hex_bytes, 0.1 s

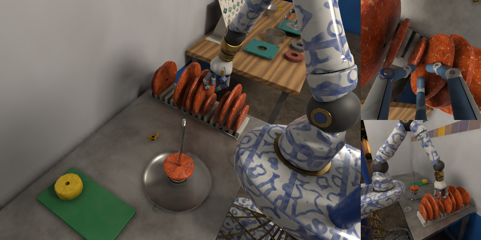R 181 598 806, -15 99 9, -83 -17 54, 26, tips 0 -21 147, 18 10 146, -18 10 147. Base. Camera 767, 5 71 70, 100 -7 0

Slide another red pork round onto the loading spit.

8017E888D800800800D0D800800800800800800800800800800800800
